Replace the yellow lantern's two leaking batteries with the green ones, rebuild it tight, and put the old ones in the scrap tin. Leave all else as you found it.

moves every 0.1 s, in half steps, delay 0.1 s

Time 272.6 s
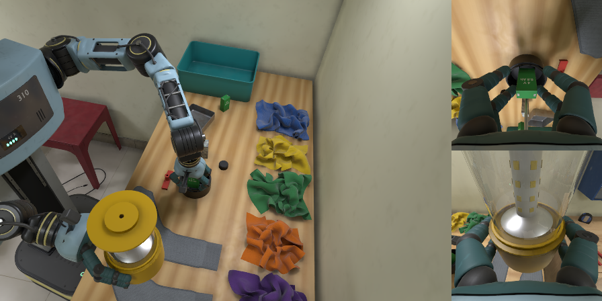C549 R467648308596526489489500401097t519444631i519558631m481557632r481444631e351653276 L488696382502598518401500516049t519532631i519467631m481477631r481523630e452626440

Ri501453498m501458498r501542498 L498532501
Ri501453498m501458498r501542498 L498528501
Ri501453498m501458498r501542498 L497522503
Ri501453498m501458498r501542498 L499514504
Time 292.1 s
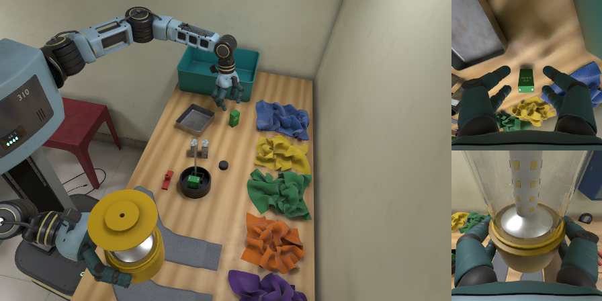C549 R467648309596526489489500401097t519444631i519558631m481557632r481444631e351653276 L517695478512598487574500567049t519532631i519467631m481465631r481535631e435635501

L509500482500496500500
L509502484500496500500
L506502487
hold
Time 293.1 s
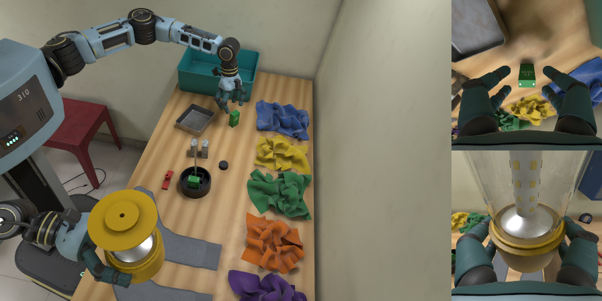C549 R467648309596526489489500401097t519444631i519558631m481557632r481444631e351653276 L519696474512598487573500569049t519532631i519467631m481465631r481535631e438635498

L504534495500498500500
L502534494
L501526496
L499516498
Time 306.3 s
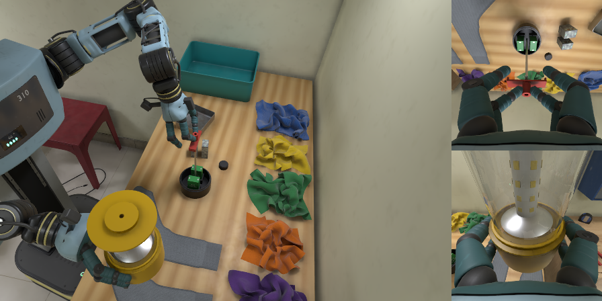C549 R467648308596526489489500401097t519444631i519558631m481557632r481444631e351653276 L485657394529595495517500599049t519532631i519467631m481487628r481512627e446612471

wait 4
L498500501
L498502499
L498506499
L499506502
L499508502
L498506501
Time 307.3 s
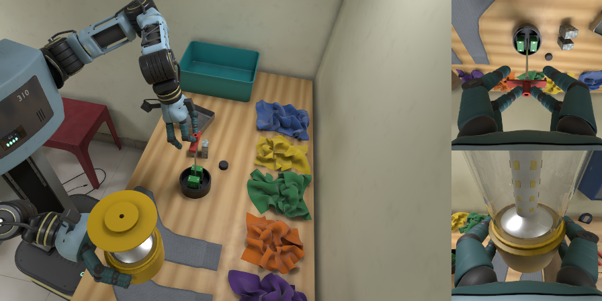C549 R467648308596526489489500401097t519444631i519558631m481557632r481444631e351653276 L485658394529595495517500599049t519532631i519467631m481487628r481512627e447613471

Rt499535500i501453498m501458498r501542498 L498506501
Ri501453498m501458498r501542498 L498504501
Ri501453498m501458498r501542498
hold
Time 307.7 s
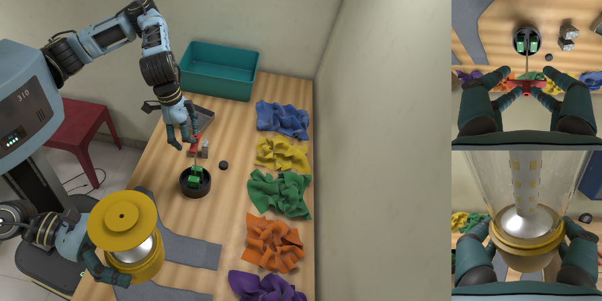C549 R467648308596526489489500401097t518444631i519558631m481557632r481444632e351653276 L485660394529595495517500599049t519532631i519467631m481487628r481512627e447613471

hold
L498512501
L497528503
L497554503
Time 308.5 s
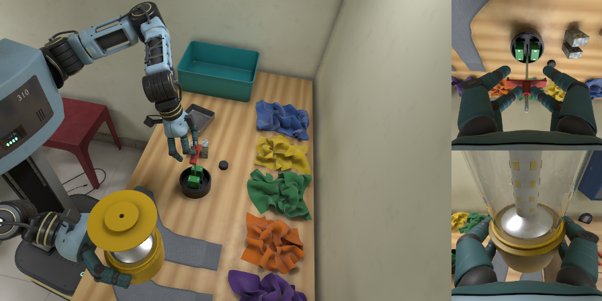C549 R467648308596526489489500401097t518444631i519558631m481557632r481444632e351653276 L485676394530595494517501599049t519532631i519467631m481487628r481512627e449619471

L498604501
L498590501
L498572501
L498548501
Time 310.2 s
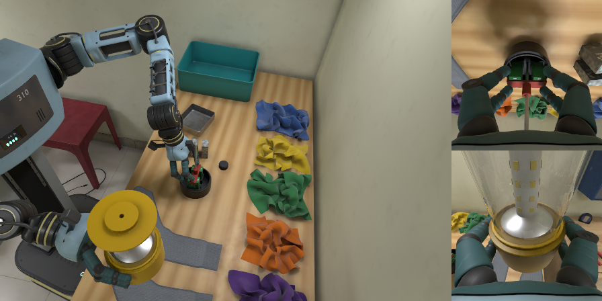C549 R467648308596526489489500401097t518444631i519558631m481557632r481444632e351653276 L485696394530595494517501599049t519532631i519467631m481466630r481532630e451626470

Lr500502502
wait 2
L489494503t500495500i500505500m500505500r500495500
L478484504500498500500
L465466505500494500500m500505500r500495500
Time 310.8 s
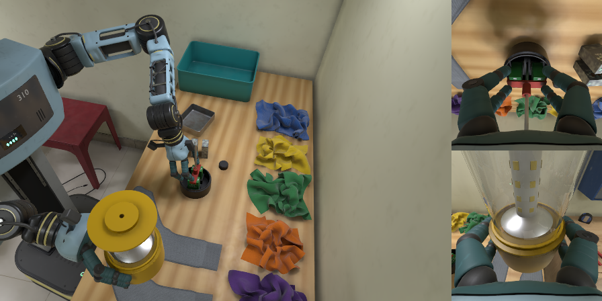C549 R467648308596526489489500401097t518444631i519558631m481557632r481444632e351653276 L484695394530595494517501599043t519529631i519470631m481468631r481531631e451626471

R497496503 L462448504499488502500t499500500i500500501m500501500r500499500e492474506
R501496513500498500500 L480426498501474504500t500493498i500510498m500510498r500490498e493462488
R504496528500496500500 L506412493500456506500t500499500i500501500m500503500r500498500
R512496553500490500500 L541408493499438510500t500493499i500511498m500510498r500489498
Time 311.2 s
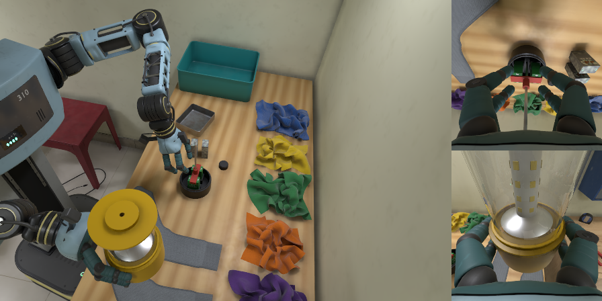C549 R467648310596526490489501401097t518444631i519558631m481557632r481444632e352654276 L480685394529596498503501600032t519524630i519476630m481475630r481525630e450621470

R519494580500486500500 L571418499498424514500t500503501i500497501m500498501r500502501
R527494610500480500500 L593440516496412515500
R531492632500476500500e590520534 L607466534496406515500
R534490645500474500500e597512540 L609498549492402512500
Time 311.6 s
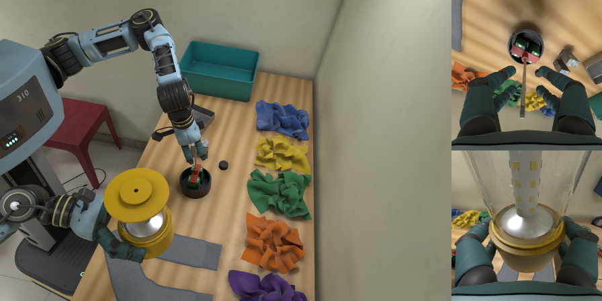C549 R472647326596526499499501400097t518444631i519558631m481557632r481444632e363657280 L494674396518598508457501590036t519527631i519474631m481474631r481526631e451619461

R535490649500472500500e597508546 L603528560490398512500
R535490649500472500500e597506554 L586560564489396509500
R535490649500472500500e595504562 L567584565488396507500
R535490647500472500500e591500567 L545604561486398504500
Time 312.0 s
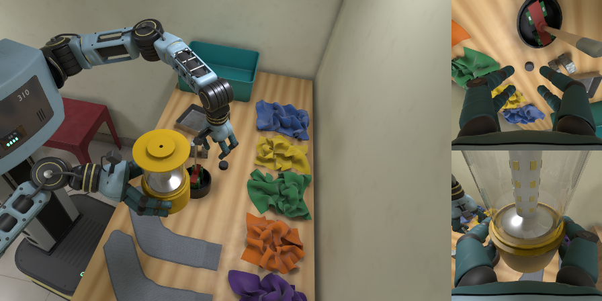C549 R478646351595527514514501401097t518444631i519558631m481557632r481444632e380658288 L510681405505599509414499550038t519527631i519473631m481473631r481527631e453625455

R533490647500472500500e587496575 L526616555487402503500
R533492647500474500500e580492577 L512612547487414501500
R532492644500474500500 L504596538488428499500
R529502631500476500500 L500570529492448498500
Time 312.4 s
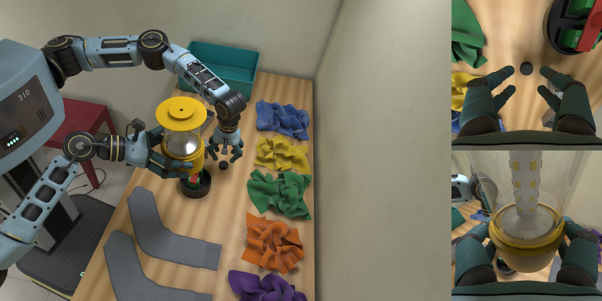C549 R485645375592528528529500404097t518444631i519558631m481557632r481444632e394657301 L514700413500600503400499501038t519527631i519473631m481473631r481527631e454633460

R524514613500478500500 L499546518494466498500
R516532582502484499500e528510549 L497524510
R508550552502488499500 L498508501498492499500
R503568526
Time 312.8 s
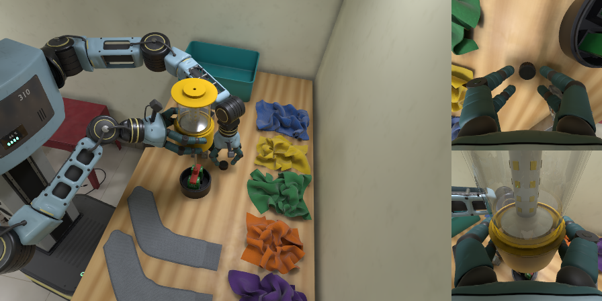C549 R489649392589528537539500408097t518444631i519558631m481557632r481444632e400658311 L514706416500600500401500485038t519527631i519473631m481473631r481527631e454636462

R500578508 L496498499
R498574501
R496564499500500500500
R496544499e489524501
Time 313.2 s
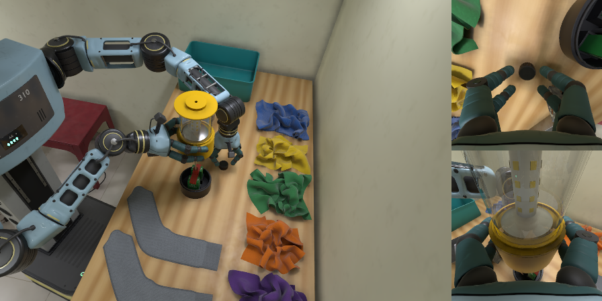C549 R489662393588527539540501408097t518444631i519558631m481557632r481444632e398666312 L514706415500600500401500485038t519527631i519473631m481473631r481527631e454636462

R496526499e494510498
R496512499
hold
hold
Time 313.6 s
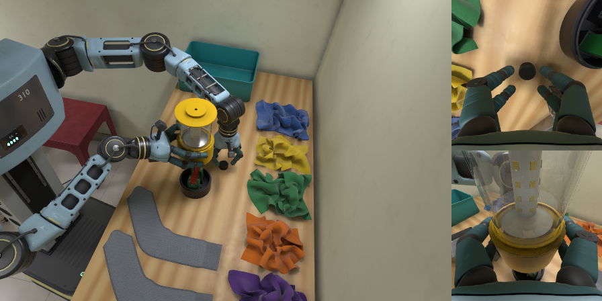C549 R489666393588528539540501408097t518444631i519558631m481557632r481444632e397668312 L514706416500600500401500485038t519527631i519473631m481473631r481527631e454636462

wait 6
R497496497 L497498497
hold
hold
R497498497
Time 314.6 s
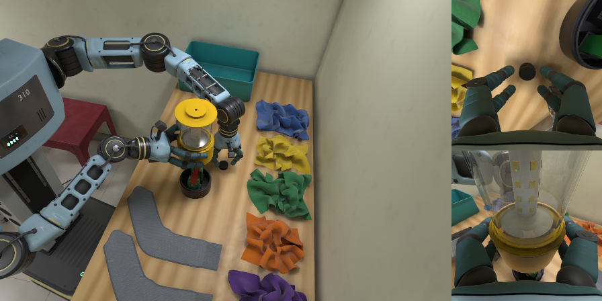C549 R489666393588528539540501408097t518444631i519558631m481557632r481444632e397667311 L514706415500600500401500485038t519527631i519473631m481473631r481527631e454636462

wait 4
R496498499t501535500i499453498m499458498r499542498
R496500499i499453498m499458498r499542498
R496504499i499453498m499458498r499542498
R496506499i499453498m499458498r499542498
R496506499i499453498m499458498r499542498
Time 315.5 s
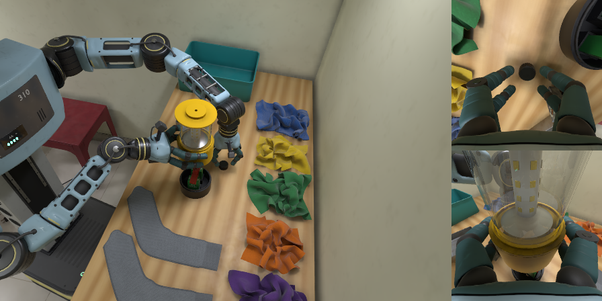C549 R489666393588528539540501408097t519444631i519558631m481557632r481444631e397668311 L514706415500600500401500485038t519527631i519473631m481473631r481527631e454636462

R496506499
R496506499
R496506499
R496506499
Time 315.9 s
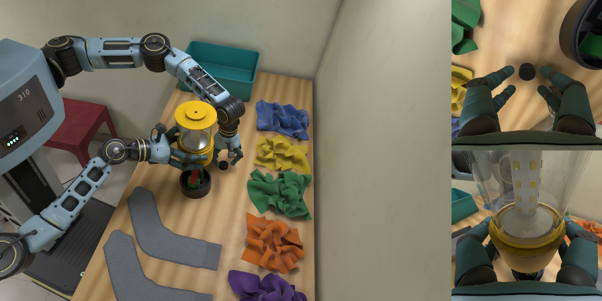C549 R489668393588528539540501408097t519444631i519558631m481557632r481444631e396669311 L514706415500600500401500485038t519527631i519473631m481473631r481527631e454636462

hold
hold
hold
hold
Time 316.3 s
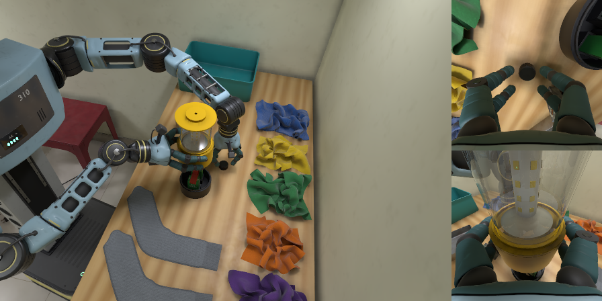C549 R489669393588528539540501408097t519444631i519558631m481557632r481444631e396669312 L514706415500600500401500485038t519527631i519473631m481473631r481527631e454636462

R498508499 L496500499t500495500i500505500m500505500r500495500
R498522499 L496502499
R496546499 L496508499t500495500i500505500m500505500
R496566499e484532506 L496514499t500496499i500507498m500506498r500493498
R496580499e479538507 L496518499t500489496i500518494m500518494r500482494
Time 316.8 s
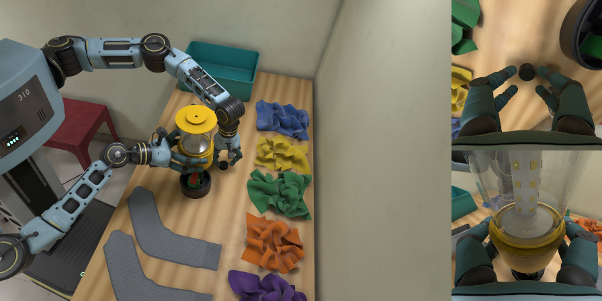C549 R489674393588528539540501408097t519444631i519558631m481557632r481444631e394673312 L514707415500600500401500485028t519522631i519478631m481478631r481522631e454637462

R497588497e478540510 L496520499t500500501i500500501m500500501r500500501
R496588499e477542514 L496520499i500496502m500496502r500505502
R496582499e477540516 L496520499t500505502
R496566499e481532515 L497516497
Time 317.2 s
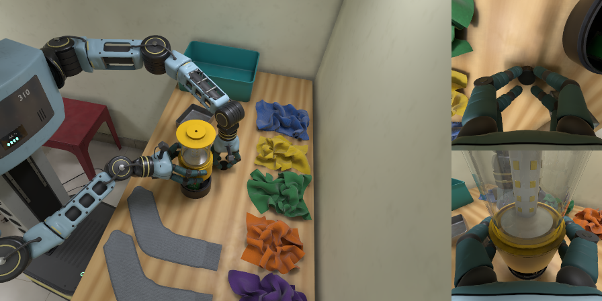C549 R489688393588528539540501408097t519444631i519558631m481557632r481444631e390680314 L514711415500600500401500485022t519520631i519482631m481481631r481519631e454639461

R496550499e486524513 L497510497i500498500
R496534499e491516510
R496522499e496510507 L496500499
Re499504504
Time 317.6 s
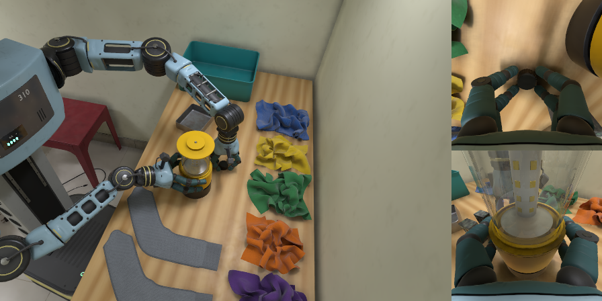C549 R489697393588528539540501408097t519444631i519558631m481557632r481444631e388683316 L514713415500600500401500485026t519521631i519479631m481479631r481521631e454639460

R496504499
hold
hold
hold
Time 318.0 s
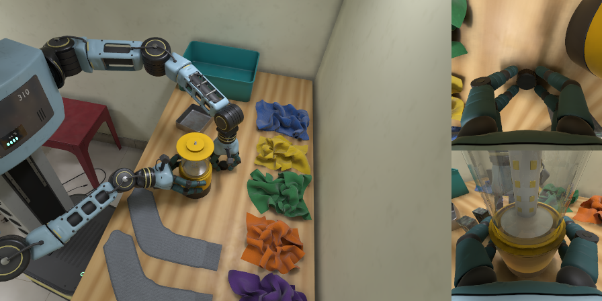C549 R489698393588527539540500408097t519444631i519558631m481557632r481444632e388684316 L514713415500600500401500485026t519521631i519479631m481479631r481521631e454639460

Lt500495500i500505500m500505500r500494500
L498498501501500498500
Lt500495500i500505500m500505500r500494500
Lt500495500i500505500m500505500r500494500
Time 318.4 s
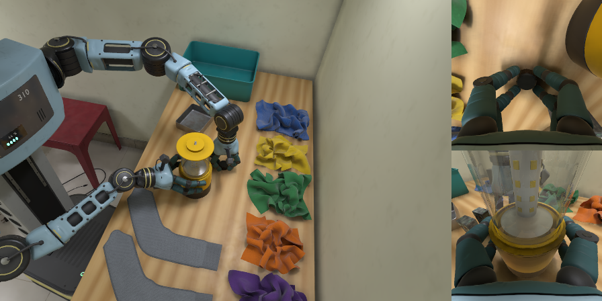C549 R489698393588527539540500408097t519444631i519558631m481557632r481444632e388684316 L514713415500600500401500485017t519516631i519483631m481483631r481516631e454639461

Lt500495500i500505500m500505500r500494500
Lt500495500i500505500m500505500r500494500
Lt500499499i500502499m500502499r500498499
Lt500497498i500507497m500506497r500493497
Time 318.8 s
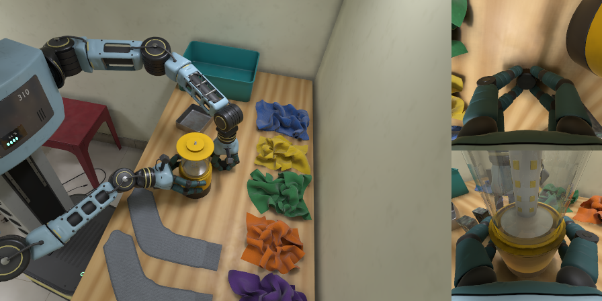C549 R489698393588527539540500408097t519444631i519558631m481557632r481444632e388684316 L514713415500600500401500485010t519513631i519486632m481486632r481512632e454639461

Lt500493497i500512495m500511495r500489495
Lt500491497i500514494m500514494r500486494
Lm500512495
Li500511495
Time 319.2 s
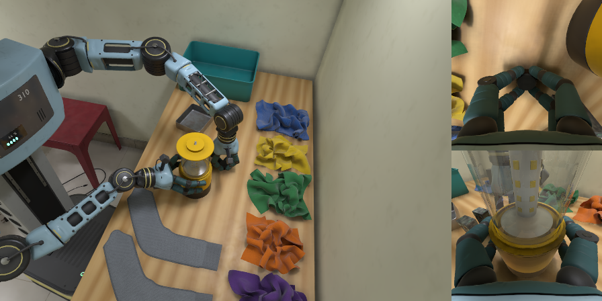C549 R489698393588527539540500408097t519444631i519558631m481557632r481444632e388684316 L514713415500600500401500485005t519511630i519489630m481489630r481510631e454639461

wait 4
L496496499
hold
L498472501500496500500
L497436503500488500500e496466507
L496394507500472500500e494448513
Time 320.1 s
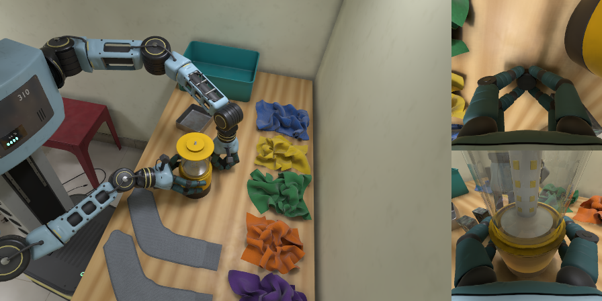C549 R489698393588527539540500408097t519444631i519558631m481557632r481444632e388684316 L514709415500600500401500483005t519510630i519489630m481489630r481510631e454637462

L492366514500452500500e493438517
L491350518500434500500e488438520
L487342517499422502500e487434511
L483342508499414502500
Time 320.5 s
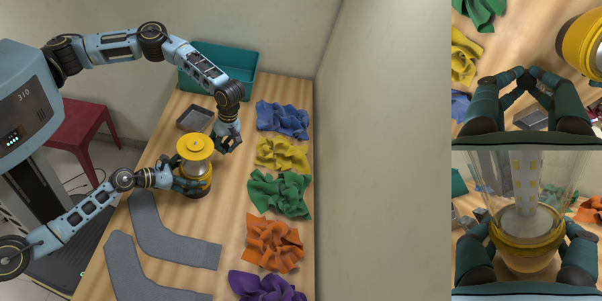C549 R489698393588527539540500408097t519444631i519558631m481557632r481444632e388684316 L513686418501600500412501452005t519510630i519489630m481489630r481510631e452626466

L476348489499406502500
L462362464500396500500
L448378440500388500500e488442463
L435404421501386502500e485446456
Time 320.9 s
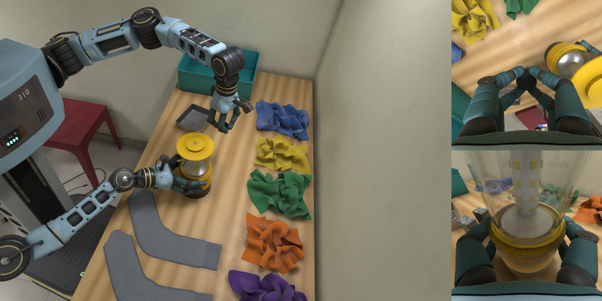C549 R489698393588527539540500408097t519444631i519558631m481557632r481444632e388684316 L508662414501600499453500412005t519510630i519489630m481489630r481510631e450616464

L428430411501392502500
L426458410499408502500
L429484420500432500500
L439504437500458500500
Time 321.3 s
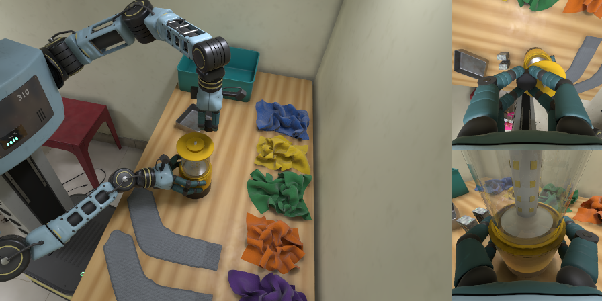C549 R489698393588527539540500408097t519444631i519558631m481557632r481444632e388684316 L496653399501600500506500400005t519510630i519489630m481489630r481510631e448609458

L452516455
L468520472
L483518485t499494497i501511495m501510496r501489495
L491514493
